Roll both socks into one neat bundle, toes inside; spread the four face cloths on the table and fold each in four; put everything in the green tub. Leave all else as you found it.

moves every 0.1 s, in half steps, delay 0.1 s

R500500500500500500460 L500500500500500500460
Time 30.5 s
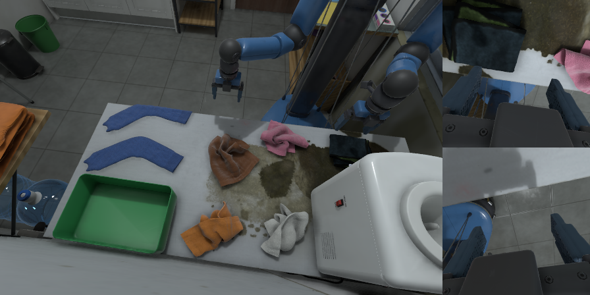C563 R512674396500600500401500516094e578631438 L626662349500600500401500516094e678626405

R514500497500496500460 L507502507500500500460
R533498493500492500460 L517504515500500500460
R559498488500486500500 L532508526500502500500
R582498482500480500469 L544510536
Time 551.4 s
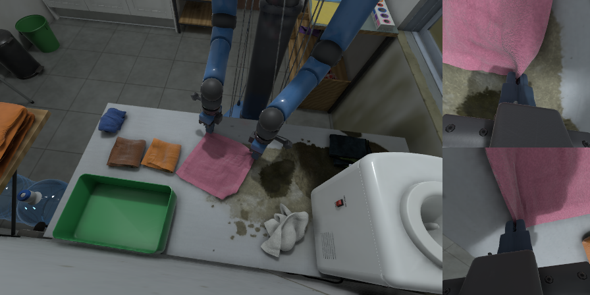C563 R493691365494599491447489416003e508623449 L540691335494599491554511584004e596620399

R497482496498500502500 L499482496
R498490498 L500490498
hold
R500500500 L500500500
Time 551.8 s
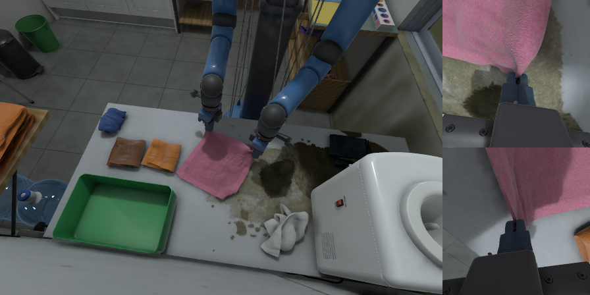C563 R492687365493599490447488416003e508622450 L540688334493599490554512584004e597620400

hold
R500498498 L500498500
R494484489498498500500 L496484493498498500500
R486466478495496503500 L491466485495494503500
R477448464491492506500 L486448478491492506500
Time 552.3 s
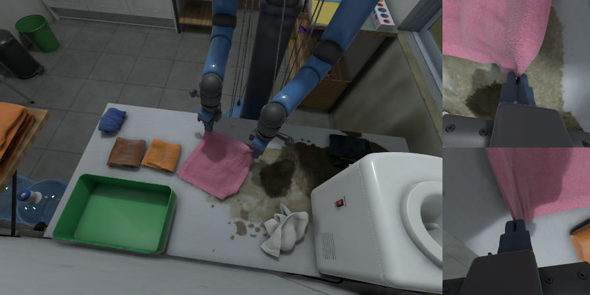C563 R492685363493599489448487416003e508623449 L539685333493599488552513584004e596620400

R472432452489488506500 L482434473489490506500
R470426449489488506500 L480426469489488506500
R468426449489488506500 L480424469489488504500
R469426447489488506500 L479426467489488504500
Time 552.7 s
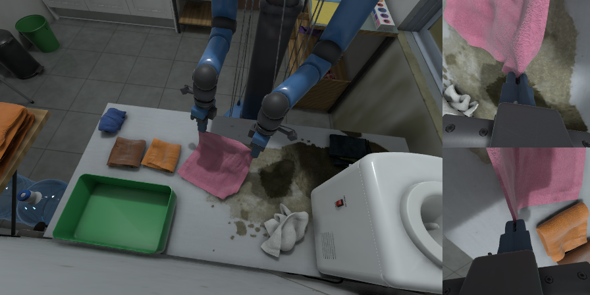C563 R485670353490597480456477413003e508623444 L535671327490597480545523587004e595620399

R469428445489488506500 L479428467489488506500
R470428443487488507500 L479428465487488507500
R470428441485488507500 L478430463485488505500
R470430441485488505500 L478430462485488505500
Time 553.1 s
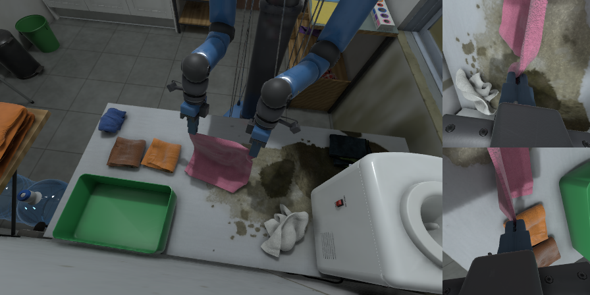C563 R479654341488595470465468412003e506624433 L531655320488595470536532588004e591618395

R470432441485488505500 L478430462485488505500
R470432439485488505500 L478430462485486505500
R471432438485488505500 L476432462485486505500
R474436440485488505500 L478438462485488505500
